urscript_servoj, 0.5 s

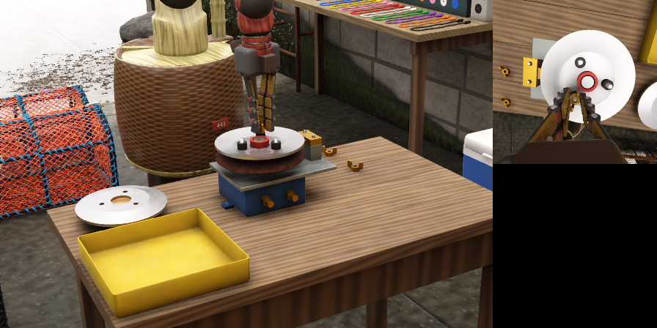R joints 20 21 31 82 1 45 -16, 616 -205 170, 2 0 -100, -7 -100 -1, 18. Torso joints 263. Base. Camera 1845 -1271 727, -71 59 -37, 65 76 -4
servoj([0.3447, 0.3716, 0.5343, 1.4300, 0.0168, 0.7863, -0.2861])
rq_move(219)
set_torso([0.263])
set_base([0.000, 0.000, 0.0000])

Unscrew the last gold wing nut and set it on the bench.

servoj([0.3444, 0.3711, 0.5337, 1.4303, 0.0061, 0.7969, -1.3933])
rq_move(255)
set_base([0.000, 0.000, -0.0003])
